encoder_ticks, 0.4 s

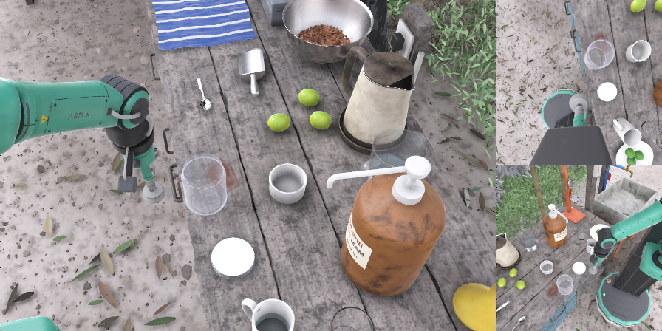R joints 60 14 -3 117 2 46 -36, 270 -343 229, 8 -8 -99, -43 -90 4, 40. Torso joints 742. Camera -313 -205 1039, 53 -32 -79, -51 -86 0
2729,2203,2011,3382,2076,2574,1636,40,742

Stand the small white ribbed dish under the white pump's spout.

2795,2343,2013,3221,2080,2536,1748,40,742
